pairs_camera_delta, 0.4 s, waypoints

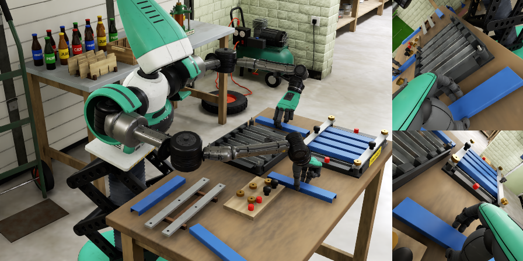R 350 176 1676, 0 89 45, 60 -36 72, 37, tips 15 21 125, 23 73 125, 6 73 125, -10 40 66, -22 39 60. L 355 -30 2080, 0 89 46, 61 -36 71, 38, tips 15 -20 124, 24 -73 125, 6 -73 125, -9 -40 65, -21 -39 60. Base. Camera 940, 0 -89 -45

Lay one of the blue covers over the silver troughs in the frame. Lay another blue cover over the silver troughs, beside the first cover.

R: position x=+0 y=+2 z=+1 rotation rx=+0.0 ry=+0.0 rz=-0.1 grip=-8 thumb thumb_x=+0 thumb_y=+6 thumb_z=-1 index index_x=+0 index_y=-5 index_z=+0 middle middle_x=+0 middle_y=-5 middle_z=+0 ring ring_x=+0 ring_y=+0 ring_z=-1 little little_x=+0 little_y=+0 little_z=+0 | L: position x=+0 y=+2 z=+1 rotation rx=+0.0 ry=+0.0 rz=-0.1 grip=-18 thumb thumb_x=+1 thumb_y=-6 thumb_z=-1 index index_x=+0 index_y=+4 index_z=+0 middle middle_x=+0 middle_y=+5 middle_z=+0 ring ring_x=+0 ring_y=+0 ring_z=+0 little little_x=+0 little_y=+0 little_z=+0
